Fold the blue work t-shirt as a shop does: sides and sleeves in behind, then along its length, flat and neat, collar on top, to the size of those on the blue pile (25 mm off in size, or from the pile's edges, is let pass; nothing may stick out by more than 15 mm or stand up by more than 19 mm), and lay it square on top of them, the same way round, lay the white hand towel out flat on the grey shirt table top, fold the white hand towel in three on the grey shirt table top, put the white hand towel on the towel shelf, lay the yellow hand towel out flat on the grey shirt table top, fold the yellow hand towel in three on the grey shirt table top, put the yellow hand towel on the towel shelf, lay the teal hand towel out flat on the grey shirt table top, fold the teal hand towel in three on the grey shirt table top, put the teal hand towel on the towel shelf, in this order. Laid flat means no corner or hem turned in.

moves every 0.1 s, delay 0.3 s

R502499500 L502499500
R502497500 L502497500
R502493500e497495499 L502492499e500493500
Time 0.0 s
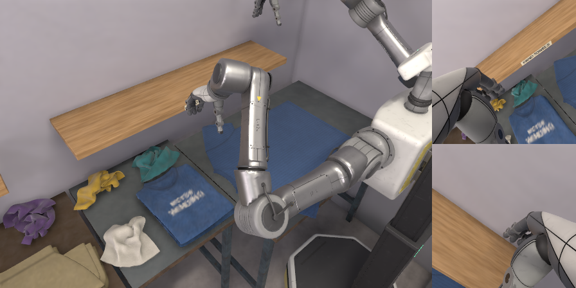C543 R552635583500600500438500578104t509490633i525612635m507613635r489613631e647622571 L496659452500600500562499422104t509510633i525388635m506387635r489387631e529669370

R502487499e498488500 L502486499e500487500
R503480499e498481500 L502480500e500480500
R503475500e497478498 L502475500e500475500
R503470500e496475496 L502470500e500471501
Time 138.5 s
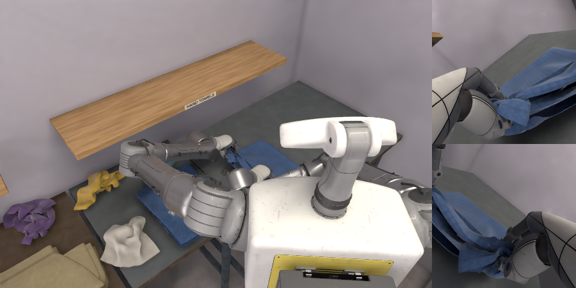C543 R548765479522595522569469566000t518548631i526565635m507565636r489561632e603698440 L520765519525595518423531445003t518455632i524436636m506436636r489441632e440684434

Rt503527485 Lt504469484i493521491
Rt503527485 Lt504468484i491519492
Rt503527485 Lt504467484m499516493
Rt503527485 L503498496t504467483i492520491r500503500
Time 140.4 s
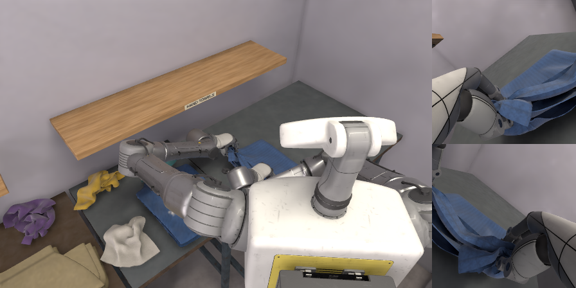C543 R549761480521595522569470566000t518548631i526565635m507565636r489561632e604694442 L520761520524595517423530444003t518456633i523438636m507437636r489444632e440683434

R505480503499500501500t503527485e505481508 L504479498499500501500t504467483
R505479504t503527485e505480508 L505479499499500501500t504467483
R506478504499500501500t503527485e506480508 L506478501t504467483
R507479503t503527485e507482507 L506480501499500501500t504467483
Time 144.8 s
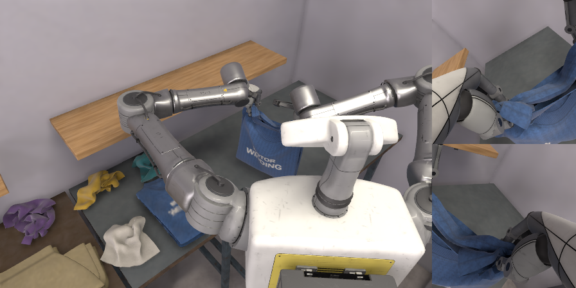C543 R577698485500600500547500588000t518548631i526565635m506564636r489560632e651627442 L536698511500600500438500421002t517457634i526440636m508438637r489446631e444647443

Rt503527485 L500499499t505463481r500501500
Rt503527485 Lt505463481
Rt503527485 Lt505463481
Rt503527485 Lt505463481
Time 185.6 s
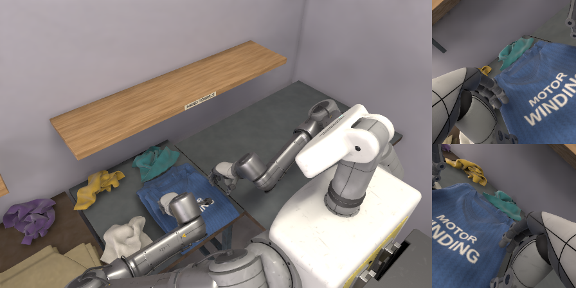C543 R503752465497600502430496572053t513517634i525585636m507585635r489585631e599683488 L462752433498600503555503416055t513485634i525413636m507413635r489413631e427697337

R480497524496501496500 L477500527495499497500
R482500523496500497500 L480503525496500497500e504490524
R482505522497500497500 L482506523497500498500e505492523
R483509520498500497500 L483509521497500499500
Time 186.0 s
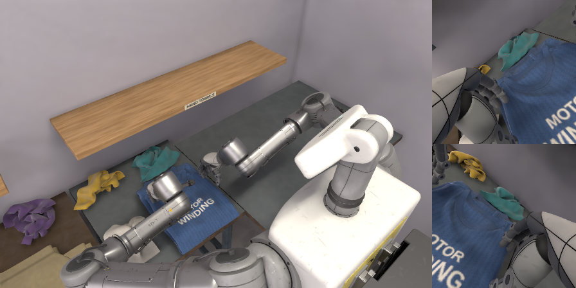C543 R494752475504600495431507572057t513515634i525587636m507587635r489588631e592677489 L451752446504600494555493417056t513485634i525413636m507413635r489412631e427692346

R485511518498500498500 L485511518497500498500
R487510516498500498500 L488510515498500498500
R491509513 L490508511499500499500
R494507510499501499500 L493505508499500500500
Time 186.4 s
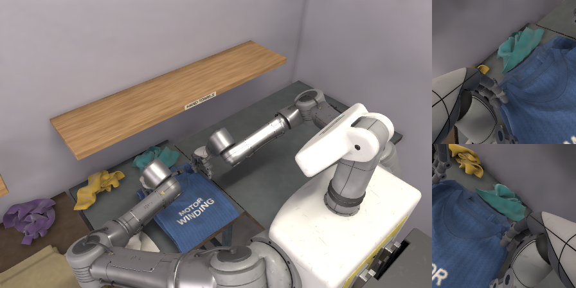C543 R486754484509599490431514571057t513515634i525587636m507588635r489588631e585676488 L443755455508599488555486417057t513485634i525413636m507413635r489412631e429689355

R496504506 L495502505
R497502503500500500500 L498501503
R499500501 L499500501500500500500
hold
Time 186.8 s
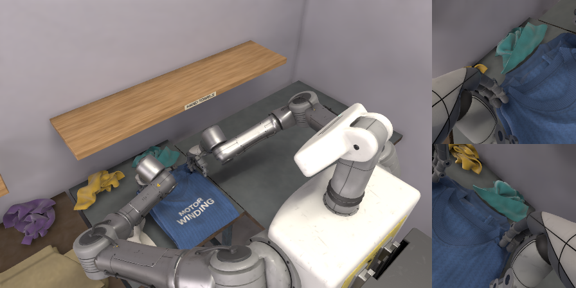C543 R483758489512598487432518571057t513515634i525587636m507588635r489588631e581677487 L439759460510598485554482418057t513485634i525413636m507413635r489412631e431689359

hold
hold
hold
R497500499500501500500 L503500501500499500500
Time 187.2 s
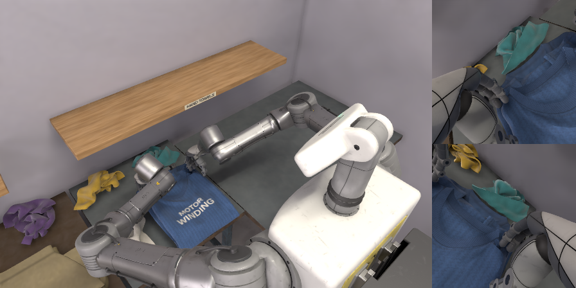C543 R482759490512598487432517571057t513515634i525587636m507588635r489588631e580678487 L439759461510598485554482418057t513485634i525413636m507413635r489412631e431689359

R493502498500502500500e488500497 L504502503500498500500
R489504497500504500500 L505504504500496500500
R486506496500505500500 L505505504500495500500
R485508496500506500500 L506507504500495500500
R487508496500507500500 L506508503500495501500
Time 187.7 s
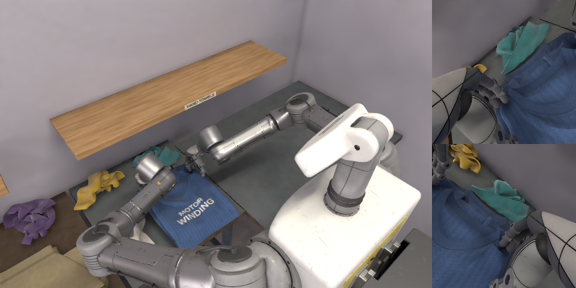C543 R480760490511598487434518573057t513515634i525587636m507588635r489588631e577678486 L440760462511598485556482419057t513485634i525413636m507413635r489412631e432691361

R491509497501507500500 L505509501500495501500
R495510498501506500500 L504510500500496500500
R498512498 L502512500
R499513498501502500500 L501512500
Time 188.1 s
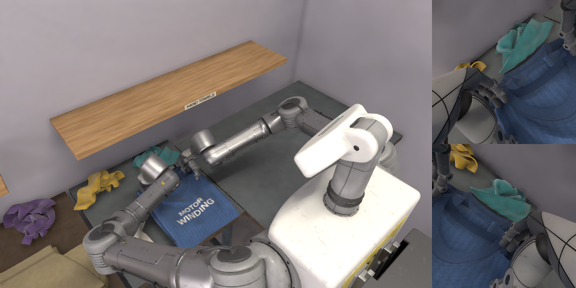C543 R474763489511598485441518578057t513515634i525587636m507588635r489588631e570682482 L442763464511598486562482423057t513485634i525413636m507413635r489412631e435694363

R500511499 L501510500500499501500
R501508500 L501507500e504501506
R500503502 L499503501
R498500503 L497500502m499500500
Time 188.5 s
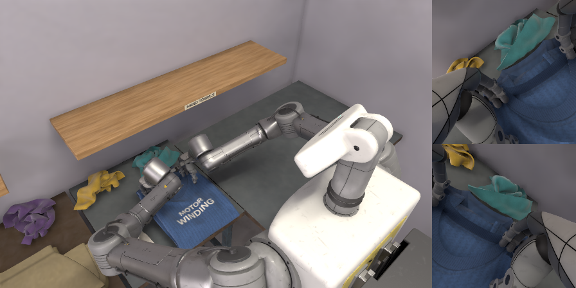C543 R473768489509598484444518581057t513515634i525587636m507588635r489588631e569686481 L442769464513598487563482425057t513485634i525413636m507413635r489412631e436697363

R496499505 L497499503
R495499506 L497499504i500499500
R496499505 L497499504
R496500504 L496500504
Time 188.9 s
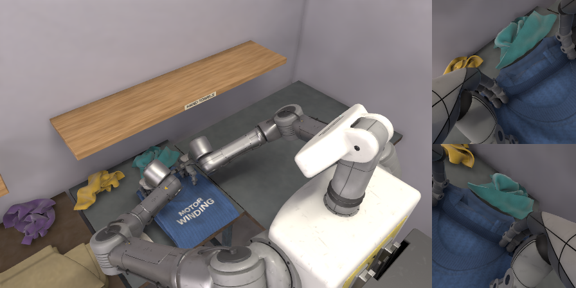C543 R472770490509598485444518581057t513515634i525587635m507588635r489588631e568686480 L441770465512598487564482425056t513485634i525413636m506413635r489412631e437696364

R496500504 L496500504m500499501
R496499505i500501500 L496499504
R497499505 L496499503i500498500
R498499505i500502500 L497500503m501498500
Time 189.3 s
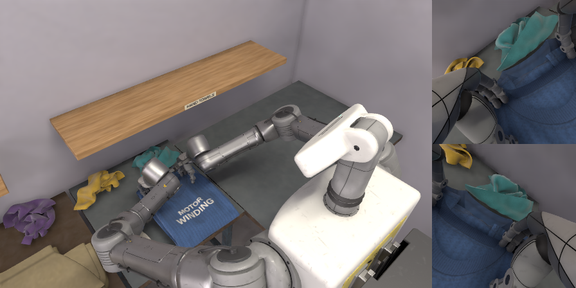C543 R470770492509598485444518581056t513515634i525587635m507587635r489588631e566686479 L440770467512598487564482425056t513485634i525413635m506413635r489412631e438696366

R498499504 L497500504
R498498505 L498499504
L499499502
Ri500499500 Lm500499500
